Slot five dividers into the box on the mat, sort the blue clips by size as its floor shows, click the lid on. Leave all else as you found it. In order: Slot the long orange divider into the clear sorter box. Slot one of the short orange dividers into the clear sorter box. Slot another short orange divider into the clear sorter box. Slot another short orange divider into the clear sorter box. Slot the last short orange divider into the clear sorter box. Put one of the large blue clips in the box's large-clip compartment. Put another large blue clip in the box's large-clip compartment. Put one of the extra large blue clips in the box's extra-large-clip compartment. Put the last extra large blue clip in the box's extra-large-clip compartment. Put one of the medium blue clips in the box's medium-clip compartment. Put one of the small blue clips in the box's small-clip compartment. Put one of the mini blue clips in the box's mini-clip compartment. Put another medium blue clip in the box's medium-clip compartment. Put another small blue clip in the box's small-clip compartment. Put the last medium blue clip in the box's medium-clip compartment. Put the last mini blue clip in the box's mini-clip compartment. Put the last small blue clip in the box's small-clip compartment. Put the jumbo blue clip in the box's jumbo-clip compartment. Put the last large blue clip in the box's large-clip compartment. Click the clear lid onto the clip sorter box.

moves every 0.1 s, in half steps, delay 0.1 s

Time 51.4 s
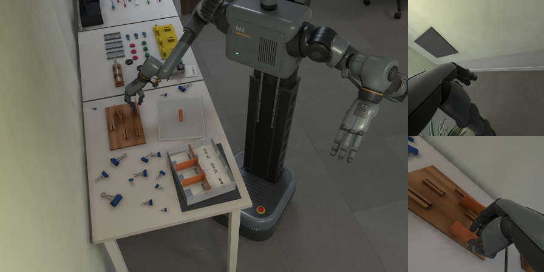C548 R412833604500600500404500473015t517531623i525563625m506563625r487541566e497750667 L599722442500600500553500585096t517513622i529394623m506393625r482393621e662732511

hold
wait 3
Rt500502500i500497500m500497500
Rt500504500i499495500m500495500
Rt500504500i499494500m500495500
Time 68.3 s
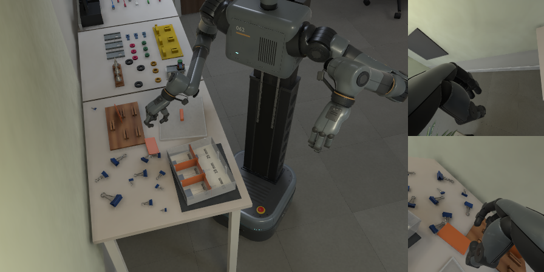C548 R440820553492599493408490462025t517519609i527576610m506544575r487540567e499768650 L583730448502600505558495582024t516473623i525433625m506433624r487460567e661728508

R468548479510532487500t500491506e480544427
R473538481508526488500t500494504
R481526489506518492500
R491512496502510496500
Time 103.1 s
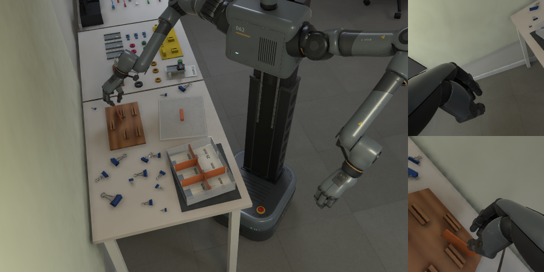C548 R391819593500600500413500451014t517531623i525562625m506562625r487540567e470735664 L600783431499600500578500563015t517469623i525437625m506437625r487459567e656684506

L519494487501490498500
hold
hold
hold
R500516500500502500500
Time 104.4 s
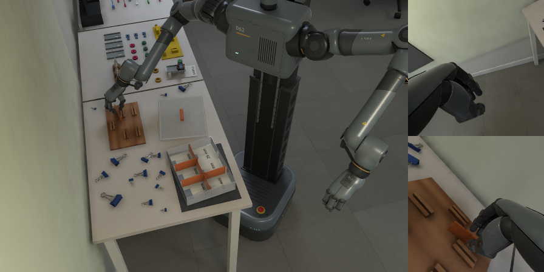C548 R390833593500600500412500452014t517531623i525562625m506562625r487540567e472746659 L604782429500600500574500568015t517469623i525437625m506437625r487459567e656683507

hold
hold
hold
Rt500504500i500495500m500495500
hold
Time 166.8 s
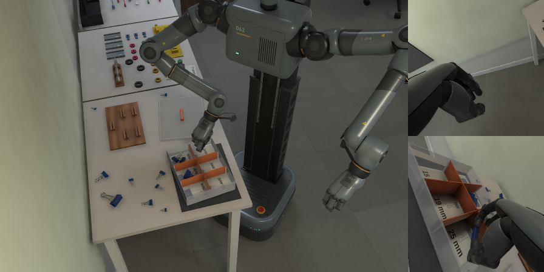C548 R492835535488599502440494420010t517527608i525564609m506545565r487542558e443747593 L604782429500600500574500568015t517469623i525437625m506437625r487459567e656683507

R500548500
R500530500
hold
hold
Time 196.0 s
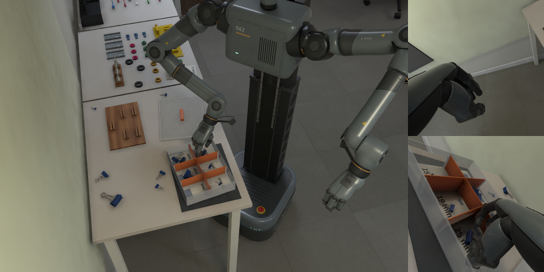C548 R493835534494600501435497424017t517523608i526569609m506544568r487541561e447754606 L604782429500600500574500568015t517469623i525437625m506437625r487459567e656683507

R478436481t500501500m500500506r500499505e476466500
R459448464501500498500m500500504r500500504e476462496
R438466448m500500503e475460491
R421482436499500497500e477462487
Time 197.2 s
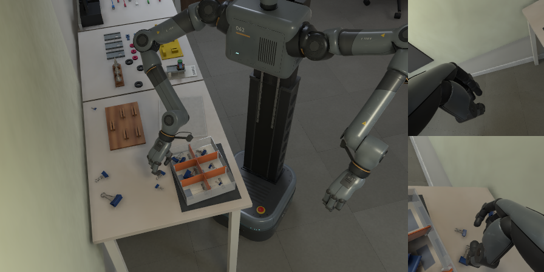C548 R448827496500600501434500425016t517524608i526569609m506544575r487541566e439739592 L604782428500600500574500568015t517469623i525437625m506437625r487459567e656683507

R470536475
R483524488
R495510498
R500502500
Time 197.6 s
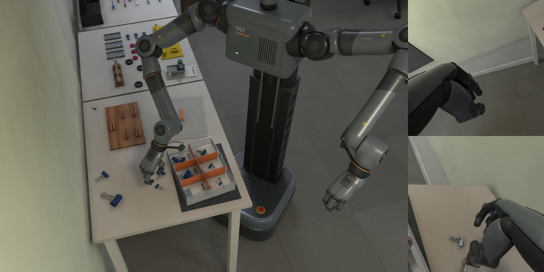C548 R444832492500600500434500425016t517524608i526569609m506544575r487541566e441742589 L604782428500600500574500568015t517469623i525437625m506437625r487459567e656683507

hold
hold
R499516502
R499534502500498500500
R501546503
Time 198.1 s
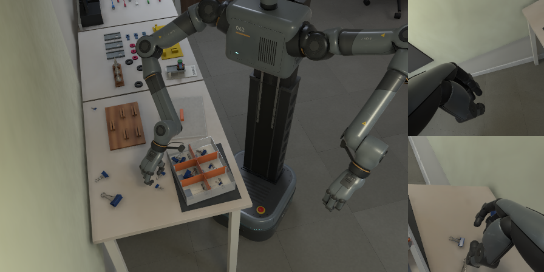C548 R444834493500600500434500425016t517524608i526569609m506544575r487541566e442744589 L604782429500600500574500568015t517469623i525437625m506437625r487459567e656683507

R502550501500498500500
R500546500
R500538500e512516488
R500526500
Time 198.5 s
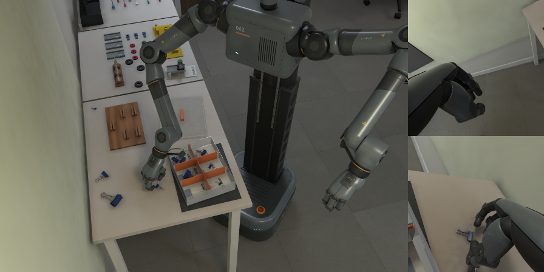C548 R444845493500600500435500424016t517524608i526569609m506544575r487541566e445749587 L604782428500600500574500568015t517469623i525437625m506437625r487459567e656683507

R500518500
hold
R501506503
hold
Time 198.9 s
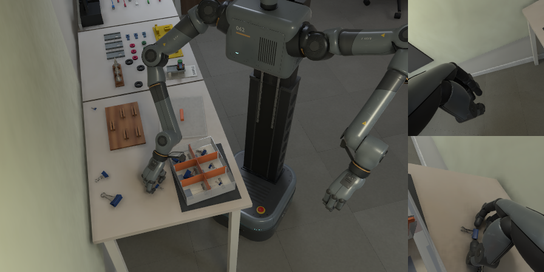C548 R444847492500600500435500424016t517524607i526569609m506544575r487541566e446750586 L604782429500600500574500568015t517469623i525437625m506437625r487459567e656683507

hold
Rt500504500i499495500
hold
hold
Rt500503501i499496501
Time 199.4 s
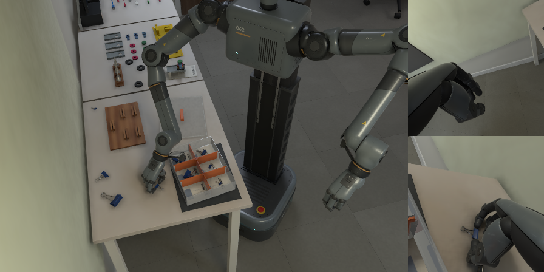C548 R444847492500600500435500424010t517527607i526564608m506544575r487541566e446750586 L604782429500600500574500568015t517469623i525437625m506437625r487459567e656683507

Ri499496501
Ri499496500
Rt500503500i499495500
Rt500500499i500499499
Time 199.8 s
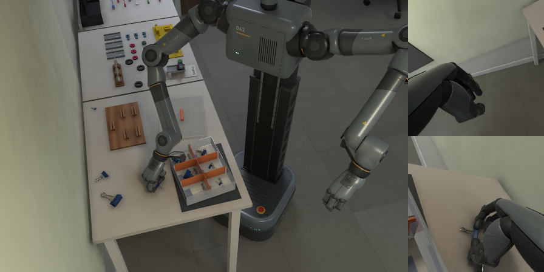C548 R444847492500600500435500424007t517529607i525560609m506544575r487541566e446750586 L604782429500600500574500568015t517469623i525437625m506437625r487459567e656683507

Rt501502499i500497498m500500497r500500498
Rr500500497
R499498502t501503499i500497499m500500497
R499488502m500500497r500500497
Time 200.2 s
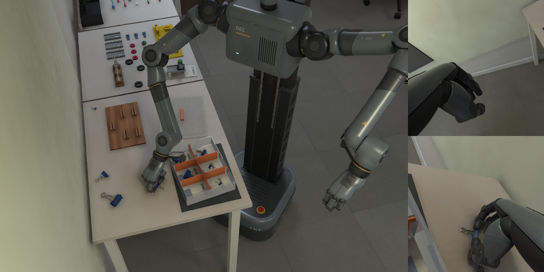C548 R444847493500600500435500424006t517530607i525560608m506544572r487541564e446750586 L604782429500600500574500568015t517469623i525437625m506437625r487459567e656683507

R498474499
R498460499t500502500m500500497r500500497
R504448502i500497499m500500497r500500497
R509438504m500500497r500501498
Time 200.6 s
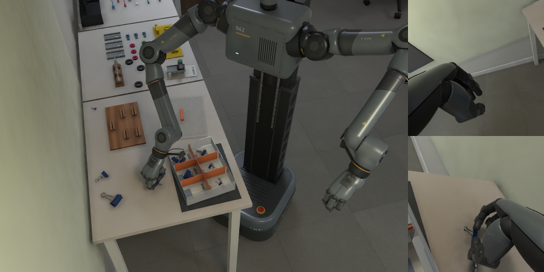C548 R444839493500600500435500424005t517530607i525559608m506544568r487541560e443746588 L604782428500600500574500568015t517469623i525437625m506437625r487459567e656683507

R528440511502502501500t500503499i500497499r500501498e480468511
R555454518505502502500t501504499i500496499m500501498r500501499e488478508
R580472527508502501500r500501499e499496502
R597486533508504501500t501504499e506510496
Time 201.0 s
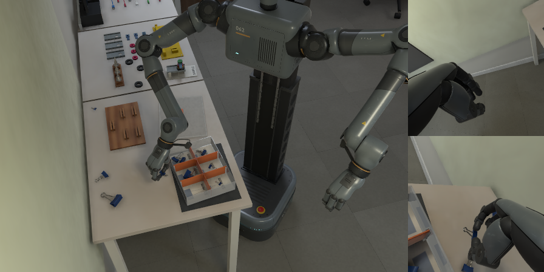C548 R455829497499600503434501425005t517530607i525559609m506545566r487542559e440742590 L603782429500600500574500568015t517469623i525437625m506437625r487459567e656683507

R604496536508504501500
R606500537509504504500
R608500538509504504500
R610500539508504501500e529536476
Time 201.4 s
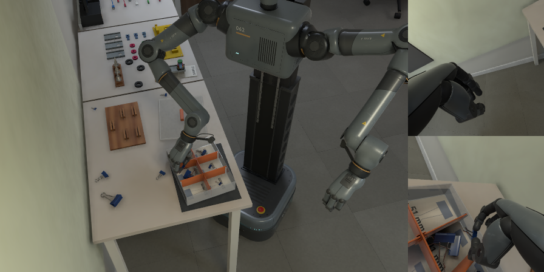C548 R477829505496600509432504427005t517530608i525558609m506545566r487542558e445749588 L604782429500600500574500568015t517469623i525437625m506437625r487459567e656683507

R604500536508504501500e530534472
R593500531508502501500e535536472
R576500526508502501500e532532477
R553500519e525522483
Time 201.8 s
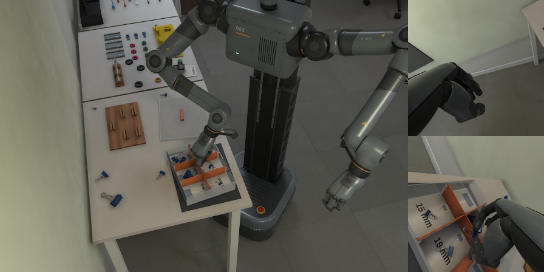C548 R496829512496599514430507429005t517530608i525558609m506545566r487542558e450754584 L604782429500600500573500568015t517469623i525437625m506437625r487459567e656683507

R530500511
R511500505502500501500
hold
hold
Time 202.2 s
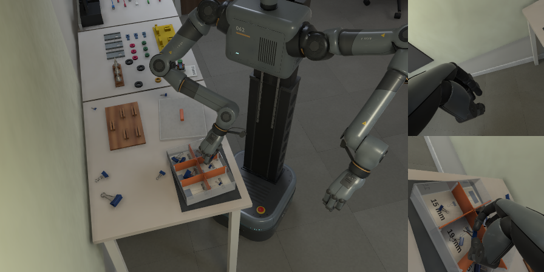C548 R501828514495599516430508429005t517530608i525558609m506545566r487542558e454758581 L604782429500600500574500568015t517469623i525437625m506437625r487459567e656683507

hold
hold
R500520500
R500540500499500497500
R502554501
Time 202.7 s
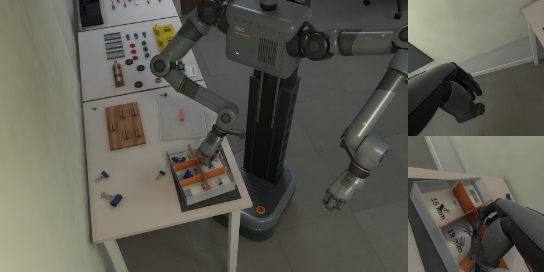C548 R501831514495599516430508429005t517530608i525558609m506545566r487542558e454758581 L604782429500600500574500568015t517469623i525437625m506437625r487459567e656683507

R502558501500500500500
R502548501
R500534500e509506495
R499518502
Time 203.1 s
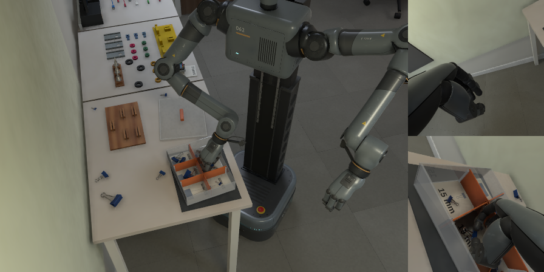C548 R502843514495599516430508429005t517530608i525558609m506545566r487542558e458762581 L604782428500600500574500568015t517469623i525437625m506437625r487459567e656683507

hold
hold
Rt500502499i500498499
Rt500500499i500499500
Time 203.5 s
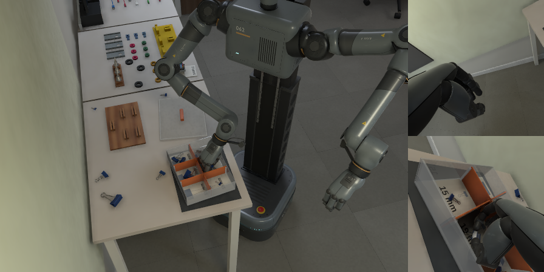C548 R501844514495599516430508429005t517530608i525558609m506545566r487542558e458762581 L604782429500600500574500568015t517469623i525437625m506437625r487459567e656683507

Rt500499500i500501500
Rt500498500i500502500
Rt500497500i500503500
Rt500496500i500504500
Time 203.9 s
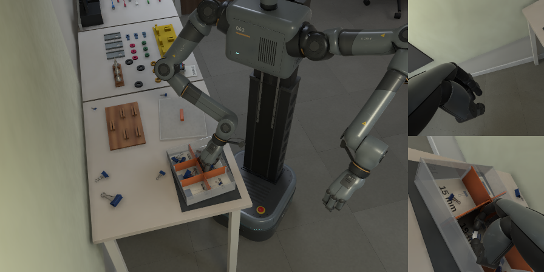C548 R501844514496599516430508429008t517528607i525560609m506545566r487542558e458762581 L604782429500600500574500568015t517469623i525437625m506437625r487459567e656683507

Rt500496500
hold
R500492500t501498500
R500480500
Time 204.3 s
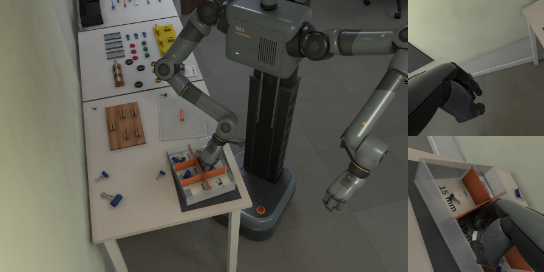C548 R501843514496599516430508429013t516524607i525563609m506545566r487542558e458762581 L604782428500600500574500568015t517469623i525437625m506437625r487459567e656683507

R501462498t501500500
R500444500
R494432499500496500500t500502500i500502500m500499502r500499502e473474501
R483430499498488499500t500503500m500499505r500499505e463460505
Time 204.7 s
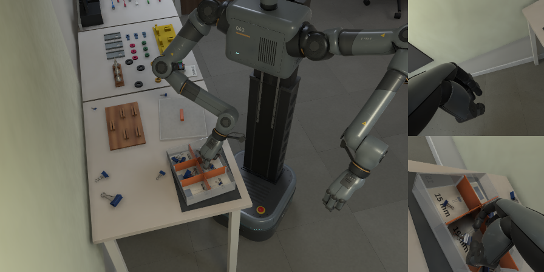C548 R501832514495599515431508428013t517524607i525563609m506545566r487542559e454758582 L604782429500600500574500568015t517469623i525437625m506437625r487459567e656683507

R464442497496474498500t500503500m500500506r500498506
R443464494496458498500m500500506r500499505
R430482495496448498500m500500505r500499504
R424492494495442498500t500501500
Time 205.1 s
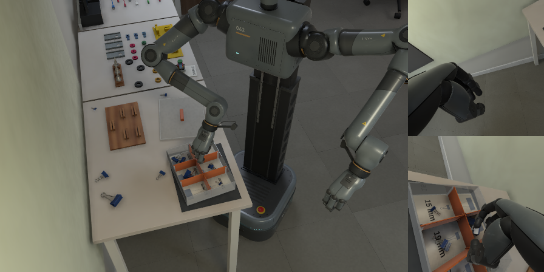C548 R490823513493599511453506412011t517527607i526565609m506544573r487540565e442745589 L604782429500600500574500568015t517469623i525437625m506437625r487459567e656683507

R421498495494440495500
R421502495496440494500e466422546
R421502495496440494500e475426530
R420502492497440492500
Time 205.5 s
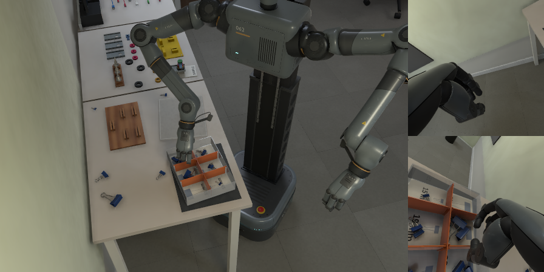C548 R473823511493600504497504400010t518528607i526565609m506544575r487540567e435729599 L604782429500600500574500568015t517469623i525437625m506437625r487459567e656683507

R420504492499442493500
R422508493499444493500
R428518494499448493500
R438530492499454493500
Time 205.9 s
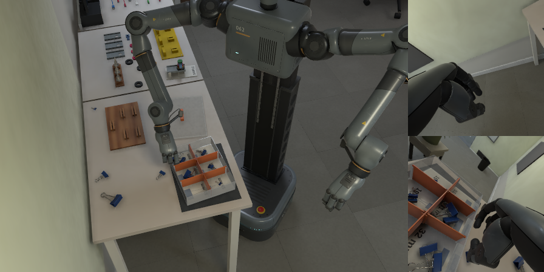C548 R457825510497600501538502407010t517528607i526565609m506544575r487540567e433716593 L603782429500600500574500568015t517469623i525437625m506437625r487459567e656683507

R451536493500464496500
R465534495500474496500
R480524500501484498500
hold
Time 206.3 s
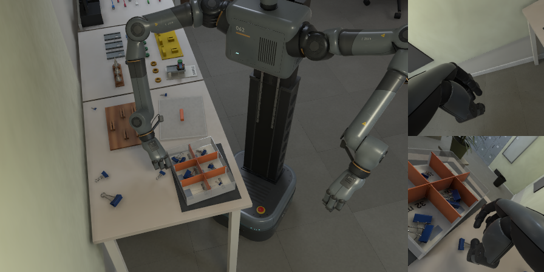C548 R449832508500600500556500417010t517528607i526565609m506544575r487540567e434716582 L604782428500600500573500568015t517469623i525437625m506437625r487459567e656683507

R500502500500498500500
hold
hold
R500516500t500494500i501506500
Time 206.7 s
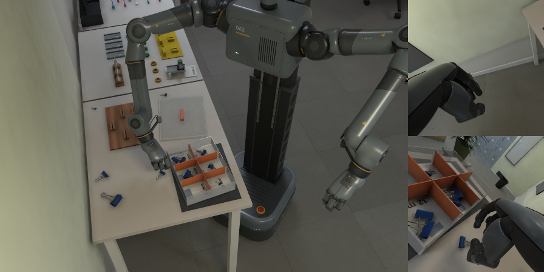C548 R449832508500600500557500418010t517528607i526565609m506544575r487540567e435716582 L604782429500600500574500568015t517469623i525437625m506437625r487459567e656683507

R500534500
R500544500
R498544499
R500544500
